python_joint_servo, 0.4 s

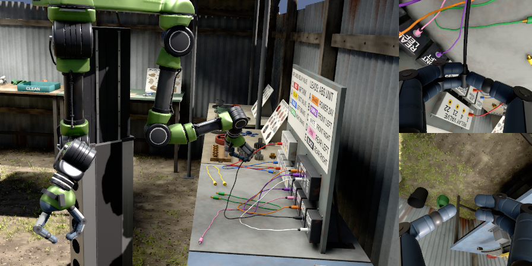R joints 26 -16 123 -35 -82 -103, 369 -419 192, 26 -5 -96, 18 98 0, 25, tips 0 -21 130, 12 20 131, -12 20 131. L joints 58 -17 124 -34 -103 -51, 202 545 195, 22 46 -86, -96 -6 -28, 4, tips 0 9 126, 12 -11 130, -12 -12 130. Torso joints 821. Base. Camera 1354 -896 766, -69 68 -24, 70 72 5
right.servo_j([0.451, -0.283, 2.153, -0.606, -1.434, -1.798])
right.gripper.move(0.025)
right.move_thumb(0.000, -0.021, 0.130)
right.move_index(0.012, 0.020, 0.131)
right.move_middle(-0.012, 0.020, 0.131)
left.servo_j([1.017, -0.290, 2.157, -0.591, -1.791, -0.881])
left.gripper.move(0.004)
left.move_thumb(0.000, 0.009, 0.126)
left.move_index(0.012, -0.011, 0.130)
left.move_middle(-0.012, -0.012, 0.130)
torso.move(0.821)
base.move(0.000, 0.000, 0.000)

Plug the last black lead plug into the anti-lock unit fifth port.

right.servo_j([0.452, -0.282, 2.153, -0.605, -1.434, -1.799])
right.gripper.move(0.024)
right.move_index(0.012, 0.021, 0.130)
right.move_middle(-0.012, 0.021, 0.131)
left.servo_j([0.637, -0.197, 2.079, -0.649, -1.826, -1.062])
left.gripper.move(0.000)
left.move_thumb(0.000, -0.006, 0.116)
left.move_index(0.012, 0.003, 0.122)
left.move_middle(-0.012, 0.003, 0.121)
